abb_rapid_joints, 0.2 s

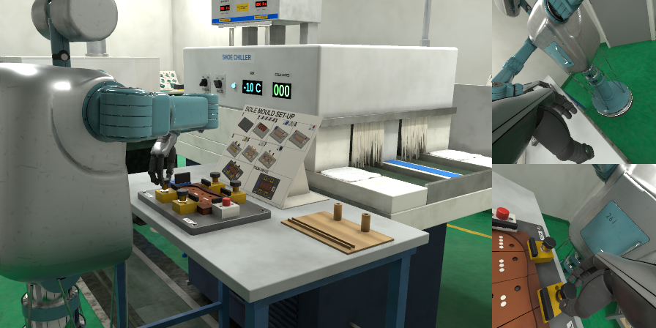R joints 93 -13 -94 53 117 -109 -128, 393 57 86, -1 1 -100, -95 -32 1, 32, tips 15 23 124, 24 70 125, 6 70 125. L joints 89 70 -75 77 122 -106 -101, 419 423 152, 0 0 -100, 43 90 0, 64, tips 15 -7 124, 21 -87 126, 4 -86 125. Torso joints 293. Base. Camera -454 -997 442, 74 64 -23, 66 -75 1
T_ROB_R: MoveAbsJ [93.1,-13.5,-93.7,53.4,117.2,-108.9,-128.1], vmax, fine, tool0;
T_ROB_R: g_MoveTo 31.8;
T_ROB_R: Set_thumb [15.1,23.2,124.4];
T_ROB_R: Set_index [23.6,70.1,125.2];
T_ROB_R: Set_middle [6.0,70.0,125.0];
T_ROB_L: MoveAbsJ [89.2,69.6,-74.7,77.0,121.7,-106.5,-101.3], vmax, fine, tool0;
T_ROB_L: g_MoveTo 64.4;
T_ROB_L: Set_thumb [15.0,-6.9,124.4];
T_ROB_L: Set_index [21.1,-86.6,125.7];
T_ROB_L: Set_middle [3.9,-86.1,125.2];
Set_torso [292.6];
Set_base [0.0,0.0,0.0];

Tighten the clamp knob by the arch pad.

T_ROB_R: MoveAbsJ [93.9,-17.3,-95.4,51.5,112.4,-113.9,-140.5], vmax, fine, tool0;
T_ROB_R: g_MoveTo 25.2;
T_ROB_R: Set_thumb [15.2,27.5,124.4];
T_ROB_R: Set_index [23.6,65.8,125.2];
T_ROB_R: Set_middle [6.0,66.3,125.0];
T_ROB_L: MoveAbsJ [89.2,69.6,-74.7,77.0,121.8,-106.5,-101.2], vmax, fine, tool0;
T_ROB_L: g_MoveTo 64.6;
T_ROB_L: Set_index [21.2,-87.0,125.8];
T_ROB_L: Set_middle [3.9,-85.7,125.3];
